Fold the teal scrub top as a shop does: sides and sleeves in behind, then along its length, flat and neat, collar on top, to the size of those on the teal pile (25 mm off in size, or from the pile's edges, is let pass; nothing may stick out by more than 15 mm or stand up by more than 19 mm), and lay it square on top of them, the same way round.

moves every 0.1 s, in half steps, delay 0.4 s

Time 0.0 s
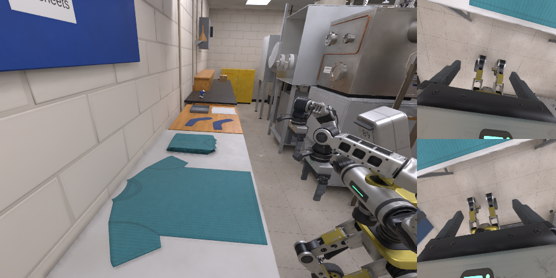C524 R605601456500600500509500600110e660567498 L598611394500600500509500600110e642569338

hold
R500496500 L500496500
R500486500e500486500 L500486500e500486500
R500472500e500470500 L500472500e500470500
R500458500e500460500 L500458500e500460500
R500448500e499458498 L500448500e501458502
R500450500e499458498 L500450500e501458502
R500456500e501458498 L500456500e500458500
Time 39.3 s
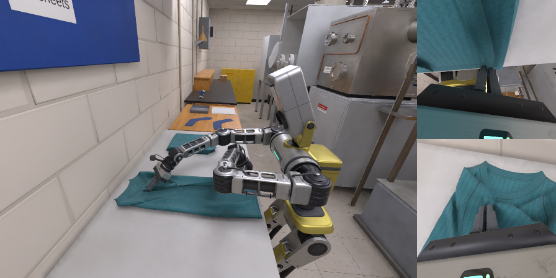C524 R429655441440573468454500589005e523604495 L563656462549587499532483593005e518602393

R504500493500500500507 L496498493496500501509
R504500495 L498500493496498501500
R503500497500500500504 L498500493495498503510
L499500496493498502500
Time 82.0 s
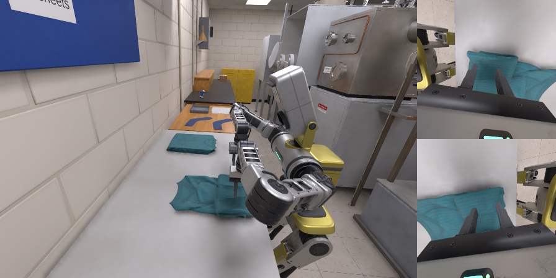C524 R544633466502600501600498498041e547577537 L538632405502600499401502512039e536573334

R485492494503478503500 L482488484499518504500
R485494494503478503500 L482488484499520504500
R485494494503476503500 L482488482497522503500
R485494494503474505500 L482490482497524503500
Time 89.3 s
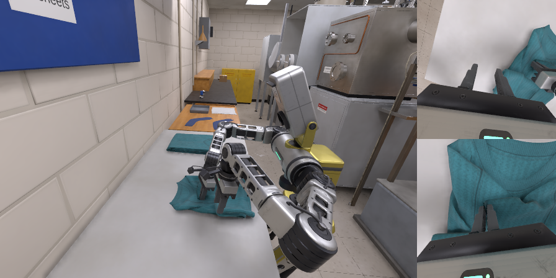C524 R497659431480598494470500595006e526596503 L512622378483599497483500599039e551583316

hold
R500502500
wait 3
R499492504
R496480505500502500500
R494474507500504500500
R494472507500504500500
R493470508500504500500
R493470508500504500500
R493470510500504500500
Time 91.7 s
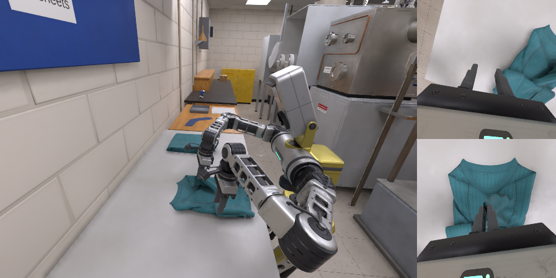C524 R492636441480598496483500599006e529585511 L512622378483599498483500599039e551583316

R504476564502518501500 L501500504
R505482568502518501500e529488544 L501502511499504502500
R506486573501518498500e534488547 L503502520499508502500
R507488577501520498500e534498547 L502504530500510500500
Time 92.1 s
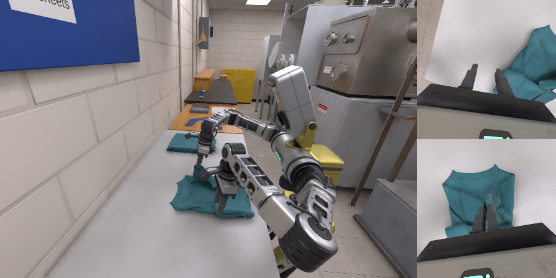C524 R491626454479598499496500600006e533581519 L512622378483599498483500599039e551583316

R507490577500520500500e534504547 L502504536500512500500e479486523
R505494574500518500500 L503504540500514500500
R506498571500518500500 L505504541500516500500
R509508569500516500500 L503508547500516500500
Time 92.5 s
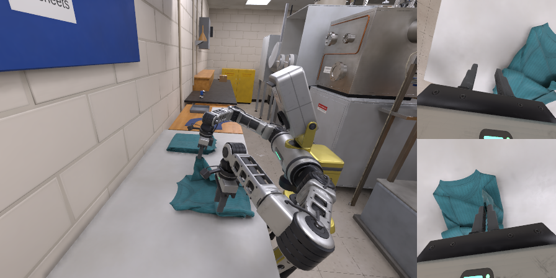C524 R492622468479598502509500600006e540579529 L512622381482598498486500599039e550583317

R510518567502516501500 L499508552499518502500
R511530564502514499500 L498506558501520502500
R510538559501514498500 L497506560501522502500
R512544553500512500500 L498508558501522502500
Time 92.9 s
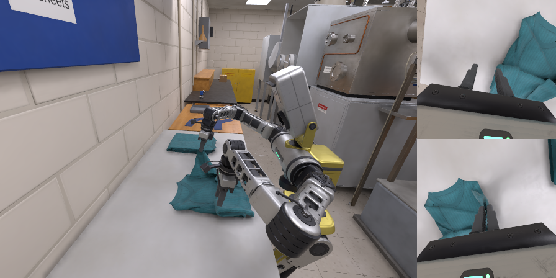C524 R493621484480598504523500597006e547580538 L513623389482598499496500600039e545580322

R513544550500512500500 L498508558501520502500e471490542
R512542545500512500500 L499508554501518502500
R509538540500512500500 L500508550499518502500
R509538534500510500500 L499510546499516502500
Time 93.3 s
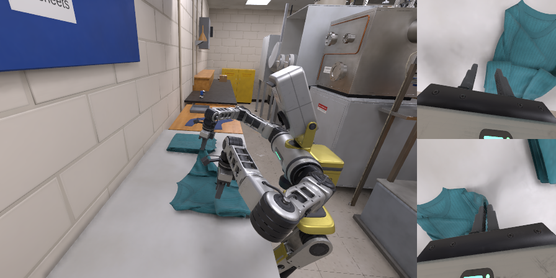C524 R495626498481598507534500594006e555584546 L513625401481598502510500599039e537579330

R508534531500508500500 L500510542500514500500
R507534527500508500500 L501508538502512501500
R505532524500508500500 L501508534502512501500
R506532521500508500500 L501508532500512500500
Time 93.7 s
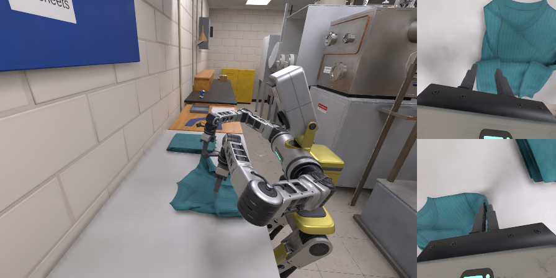C524 R498635508481598509542500591006e561589551 L512627413480598505525500597039e531578338

R505532518500506500500 L502508530500510500500
R506530516500506500500 L500508527500508500500
R504528516500506500500 L501508525500508500500
R504526514502506501500 L502508523500508500500
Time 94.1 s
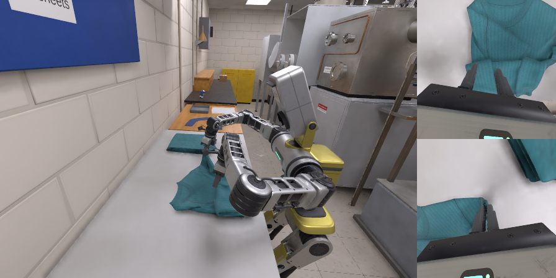C524 R499643514482598510547500588006e565592554 L512628421480598507534500594039e527578345

R505526512500504500500 L500508521500508500500
R503524511500504500500e506498502 L500506521500508500500
R503522511500504500500e504496501 L501506519500506500500
R501512504e505502504 L501504511
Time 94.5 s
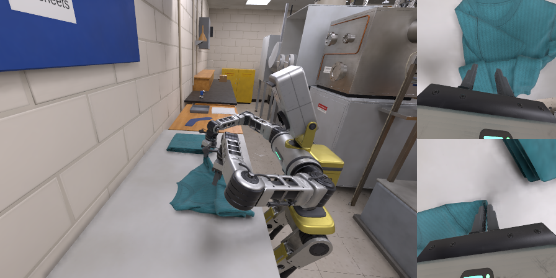C524 R500649518482598511552500586006e568594555 L513630427481598508540500591039e525579351

hold
L500500500
R500500500
hold
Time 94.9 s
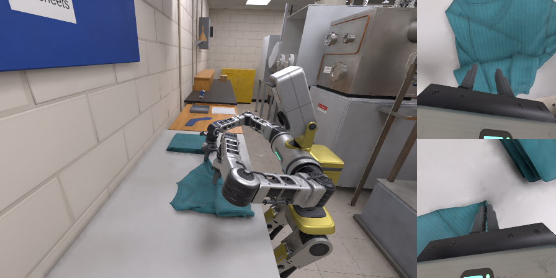C524 R501654520483598511554500584006e569595556 L513632431481598509545500589039e523580354

R500500500 L499500502500498500500
R500502500500502500497 L497500503500494500500
L497500503500490500500
R500502500500500500505 L497500503500490500500
R500502500500500500503 L496500505499490498500
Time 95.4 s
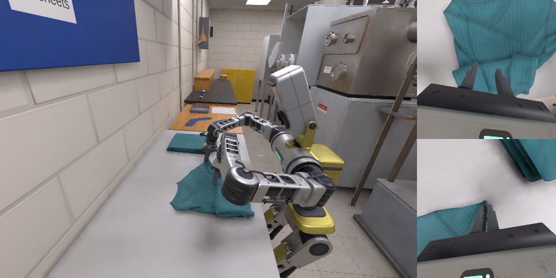C524 R501655520483598511554500584006e569595556 L513632432482598509545500589039e523579355

L496502505499490498500
R499502502500500500503 L496502505500488500500
R500502500500500500504 L496502505500486500500
R500502500 L496500505499486498500
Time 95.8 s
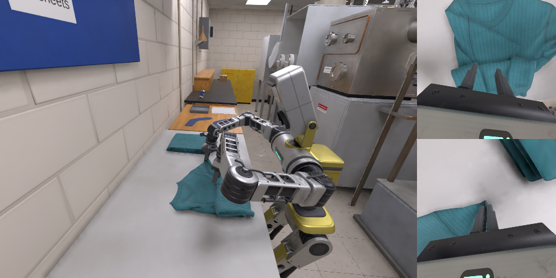C524 R501656520483598511555500583005e569595556 L512632433481598508541500591039e523579356

R500504500500500500503 L498502508499486498500
L496502507500484500500
R499502502500500500503 L496502507500484500500
L495502509499482498500
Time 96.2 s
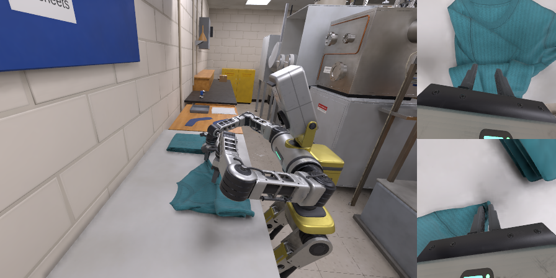C524 R501656520483598511555500583010e569596556 L511632434481598506532500595039e522579358

R499502502500500500503 L495504511499482498500
R501502502 L493504510501480498500
R501502502500500500503 L493504508501478498503
R501502502 L495506511499478498500
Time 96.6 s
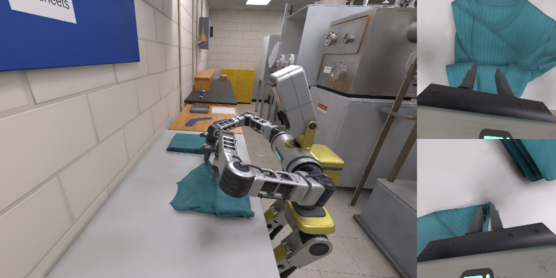C524 R501656520483598511555500583016e569596556 L511633435482598503521501598039e521579361

R499502502500500500504 L494508513499478498500e500492521
R499502504 L494508513501476498500e499498518
L494506513501474498500e498500520
R501500504 L492508514501474496500
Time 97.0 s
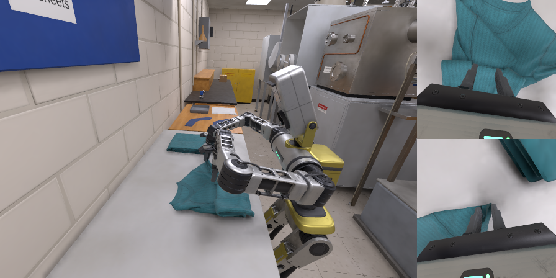C524 R501657521483598511555500583022e569596556 L509633437483599501508501600039e521579365

R501500504500500500505 L491510516501474496500
R501500504 L494510515501472496500
R501500504 L494510515503472497500
R501500504 L493512517503472497500
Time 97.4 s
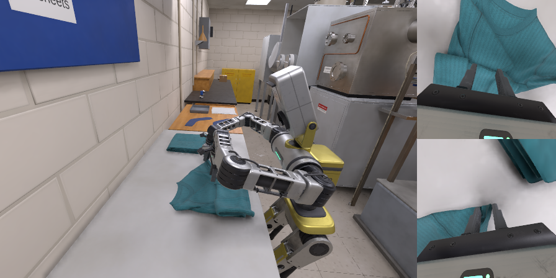C524 R501657521483598511555500584026e570596556 L508635440486599497488501599042e520578370

R501500504500500500504 L493512517503472497500
R501500504 L492512519503472497500
R500500506 L492514519503472497500
R500498506 L492518519503470497500
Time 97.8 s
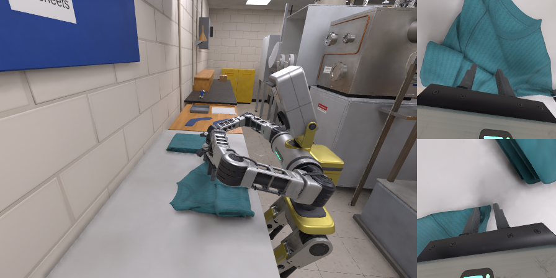C524 R501657522483598511555500584031e570596556 L506637443489599496468501595042e520579374

R500494508500500500503 L490520520503466497500
R501490511 L489524522506466495500
R501488511 L491526524506466495500
R501488511 L491528522505470497500
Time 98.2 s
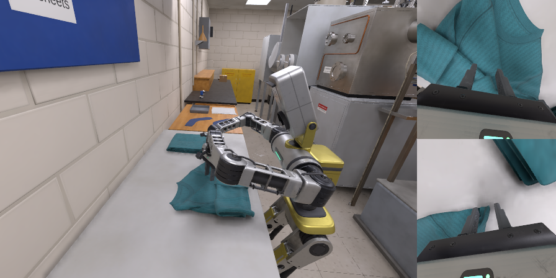C524 R501657523483598511555500584035e571596557 L505639447493600496451500587042e519581378

R501486511 L492526519503472497500
R502484509 L494526515503476497500
R500484506500500500503 L494526513502482499500
R501484504 L495522509502488499500
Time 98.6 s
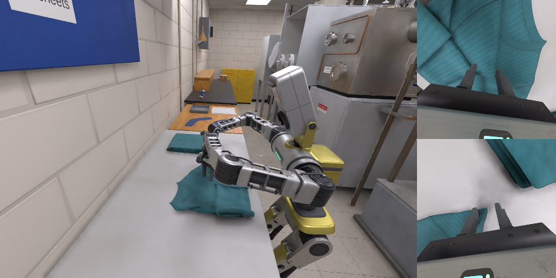C524 R502655525483598511555500584038e572596557 L503645452497600498429500570042e519585383

R499486502 L498520506
R500484500500502500500 L499518502500496500500
R500482500501506498500 L500516500
R500482500499508498500 L500514500
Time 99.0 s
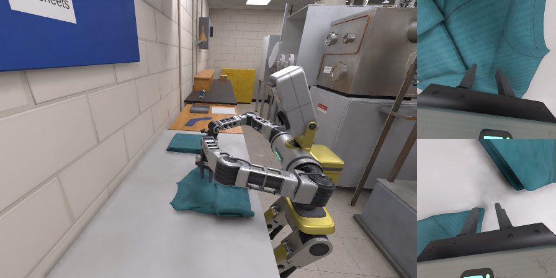C524 R502653527483598511555500584038e574595558 L501650455500600499418500557042e519589386

R500482500497510497500 L500514500
R502480501499514498500 L500514500
R502480501499516498500 L500512500
R500480500497516497500 L500510500
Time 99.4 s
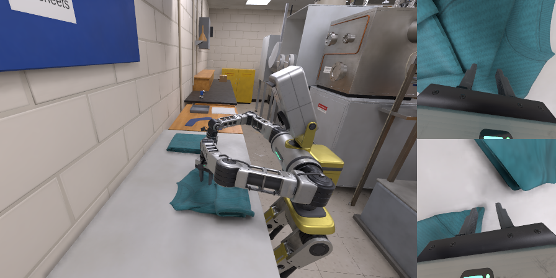C524 R502649528483598512556500583041e574595558 L501654456500600500415500553042e518591387

R500480500497514497500 L500510500
R502482499499514498500 L500510500
R502482499499514498500 L500508500
R500482500499514498500 L500508500
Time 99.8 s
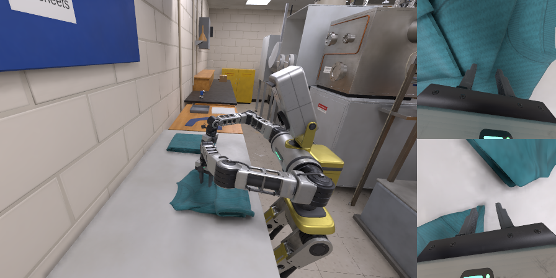C524 R502645528486598512564500577041e572594557 L501658456500600500415500553042e518592387

R500484500499514498500 L500508500
R500488500498510499500 L500506500
hold
hold
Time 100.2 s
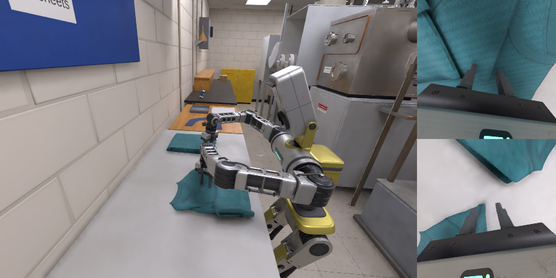C524 R502640528489599511572500569041e571592557 L501659456500600500415500553042e518593387

L500502500500500500493
L503502497
L506500495500500500490
L506500495
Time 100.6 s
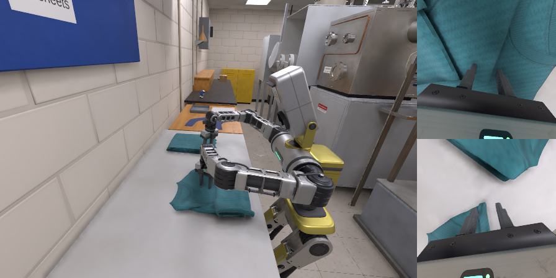C524 R502638528491599511577500564041e570592556 L501661456500600500415500553042e518594387

L505500497500500500497
L505500497
L506500495500500500492
L506502495
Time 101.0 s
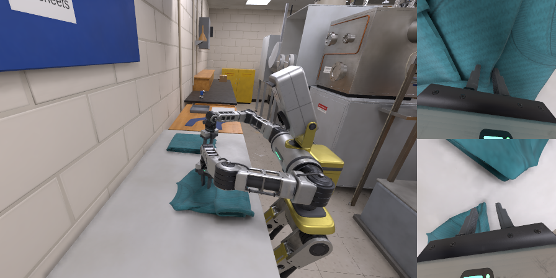C524 R502638528491599511577500564041e570592556 L502661456500600500415500553026e518594387

L505502497500500500495
L505500497
L505500497500500500497
L506502495
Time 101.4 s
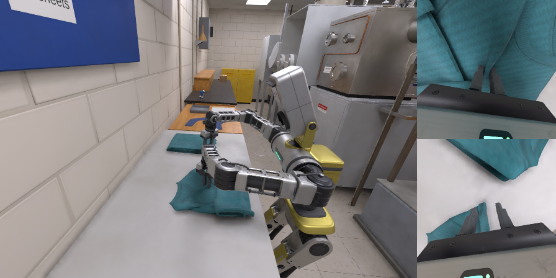C524 R502638528491599511577500564041e570592556 L503661455500600500415500553015e518594386

L506502495500500500495
L505500497
L504500499
hold
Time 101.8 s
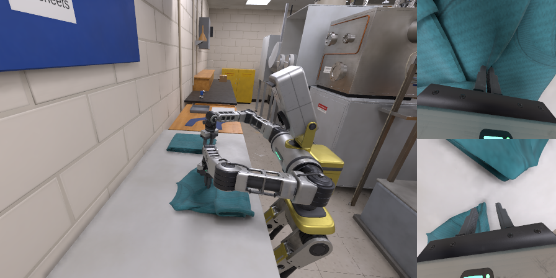C524 R502638528491599511577500564041e570592556 L504661454500600500415500553005e518593385

hold
hold
hold
hold
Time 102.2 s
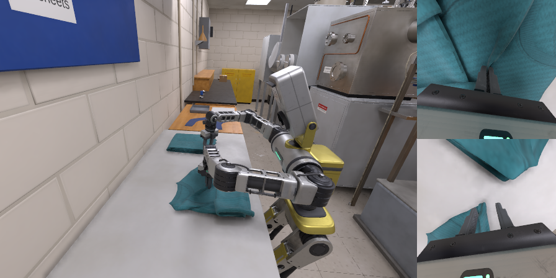C524 R502638528491599511577500564041e570592556 L505661454500600500415500553003e518593384

L496488499500498500500
L492474498500494500500
L489468495502492501500
L488466492500492500500
L488464492500492500500
L488464490500492500500
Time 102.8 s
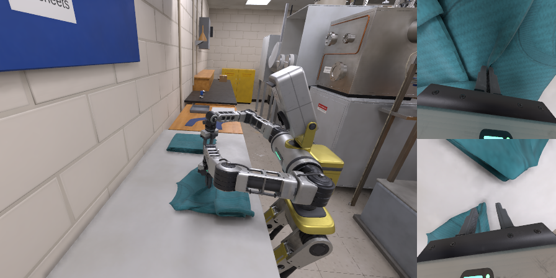C524 R502638528491599511577500564041e570592556 L505659454500600500415500552003e518593384

L487462486500490500500
L487460482500490500500
L486456475500490500500
L486454469500490500500
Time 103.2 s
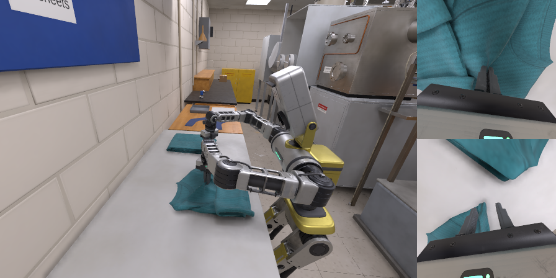C524 R502638528491599511577500564041e570592556 L502652452500600500412500547003e518589382

L486452463500488500500
L484452456500488500500
L484452449498488499500
L485450446498488499500e512468458
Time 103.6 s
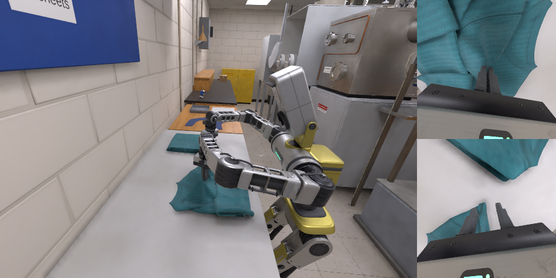C524 R502638528491599511577500564041e570592556 L500644448500600500409500541003e518585379

L484450439500486500500
L484450433500486500500
L484454427500486500500
L483458422498486499500
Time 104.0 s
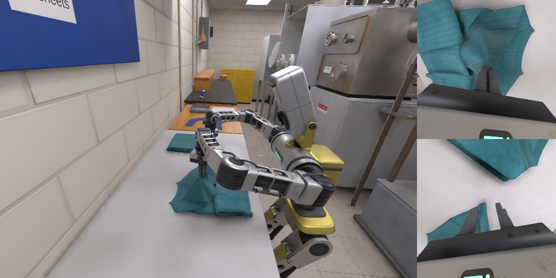C524 R502638528491599511577500564041e570592556 L496632438500600500405500532003e520580371

L485472416498486499500
L486484413500486500500
L487496409500486500500
L489502409498484499500
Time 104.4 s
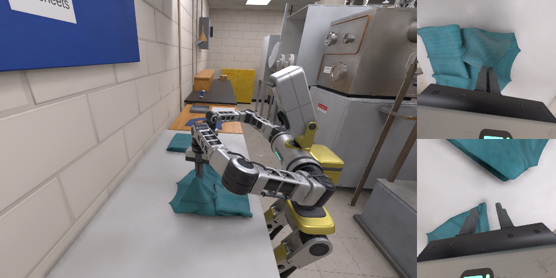C524 R502638528491599511577500564041e570592556 L493622423500600500402500522003e523575359

L490516412498484499500
L491530416500486500500
L494540421500486500500e530520446
L495544426500486500500e530518453
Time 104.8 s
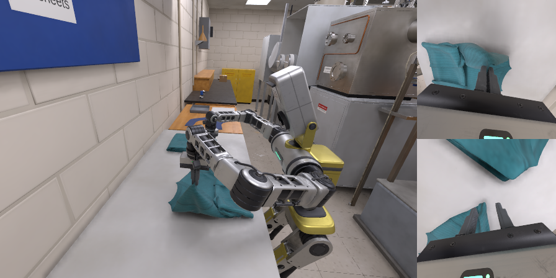C524 R502638528491599511577500564041e570592556 L490619404500600500401500512003e528575346

Re502494501 L497544432500488500500
L498546437498488499500
L500546444498488499500
L501546448500488500500
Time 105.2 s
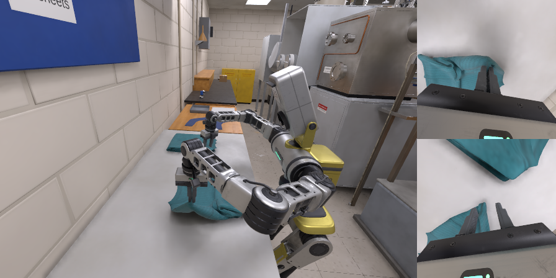C524 R502638528491599511577500564041e570592556 L488624388500600500400500502003e534579333

L503544455500488500500
L504544459500488500500
L503542468500490500500
L503542474499490502500
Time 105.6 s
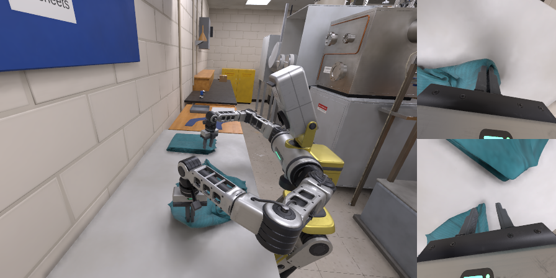C524 R502638528491599511577500564041e570591556 L488635373500600500400500492003e540584325

L504540480499490502500
L505536483500490500500
L506534487500492500500
L505534489500492500500
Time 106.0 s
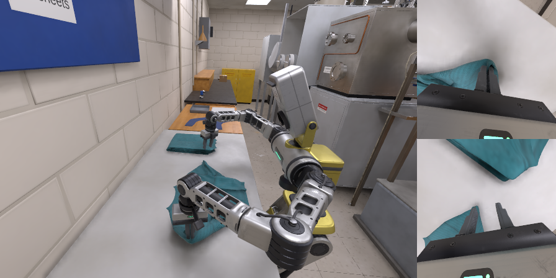C524 R502638528491599511577500564041e570591556 L488645365500600500401500484003e544588320

L505532491500492500500
L504530493500492500500
L503518497
hold
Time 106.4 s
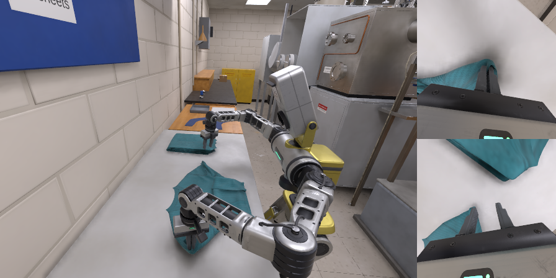C524 R502638528491599511577500564041e570591556 L489652362500600500403500478003e546591318

hold
hold
L510490495500498500532
L521478492500496500540
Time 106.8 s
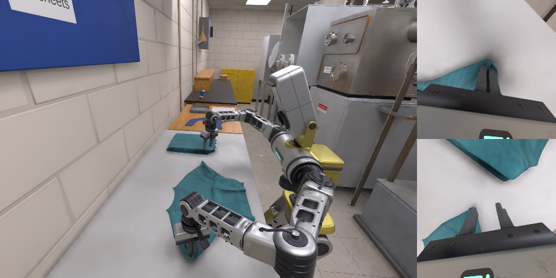C524 R502638528491599511577500564041e570591556 L490658360500600500404500473003e547593317

L516452501500490500526
L505430512500482500500
L498428527501474498500
L497444532501470498500e480470519
L495464532498472499500e480476519
